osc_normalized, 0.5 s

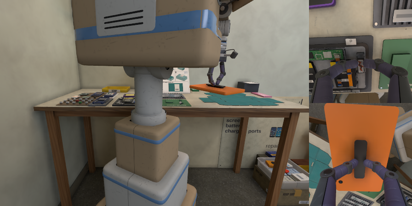R 333 -166 939, 0 0 -100, -87 50 0, 10, tips 0 -13 144, 0 14 145. L 354 193 829, 0 0 -100, 50 -86 1, 8, tips 0 13 130, 0 -12 130. Base. Camera -453 -287 1029, 84 48 -25, 50 -87 1

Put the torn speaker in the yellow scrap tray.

[0.000, 0.000, 0.000, 0.000, 0.000, 0.000, 1.00, 0.000, 0.000, 0.000, 0.000, 0.000, 0.000, 0.096, 0.429, 0.264, 0.040, -0.056, -0.013, 1.00, 0.000, 0.000, 0.000, 0.000, 0.000, 0.000, 0.000, 0.000, 0.000]
